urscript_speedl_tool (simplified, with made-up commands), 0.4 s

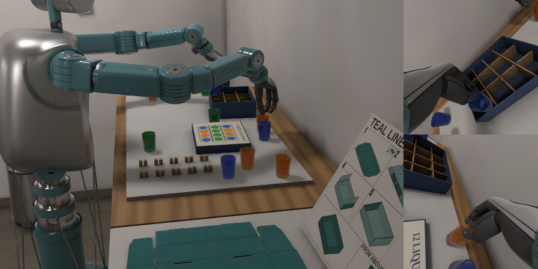R 197 527 1663, 0 100 0, 68 0 73, 14, tips 15 32 124, 22 61 125, 4 61 125. L 59 516 1984, -4 100 -3, -100 -4 -4, 0, tips 16 -40 124, 22 -51 126, 5 -52 125. Base. Camera 613, -1 34 94, 100 3 0

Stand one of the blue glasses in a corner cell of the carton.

right: speedl(in_tool([0.000, 0.001, 0.030, 0.00, 0.00, 0.00]), a=5)
right: rq_move(238)
right: set_thumb([0.000, 0.009, 0.000])
right: set_index([0.000, -0.008, 0.000])
right: set_middle([0.000, -0.008, 0.000])
left: speedl(in_tool([-0.001, -0.001, 0.040, 0.00, 0.00, 0.00]), a=5)
left: rq_move(255)
left: set_thumb([-0.006, 0.035, 0.012])
left: set_index([0.004, -0.029, 0.010])
left: set_middle([0.001, -0.011, 0.006])
set_base([0.000, 0.000, 0.000])
